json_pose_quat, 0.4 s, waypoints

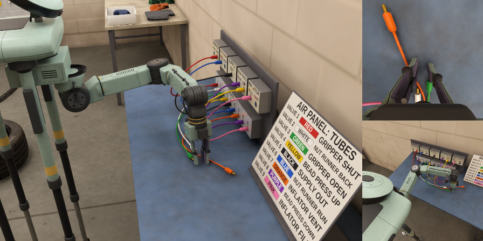R 669 -320 21, 3 -10 -99, -97 -24 -1, 22. Base. Camera 431 -1401 800, 14 86 -49, 98 -18 -4
{"arm": {"position": [0.669, -0.320, 0.021], "rotation": [0.029, 0.785, -0.617, 0.044], "gripper": 0.022}, "base": [0.000, 0.000, 0.000]}

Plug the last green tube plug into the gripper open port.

{"arm": {"position": [0.661, -0.288, 0.020], "rotation": [0.032, 0.786, -0.617, 0.039]}}
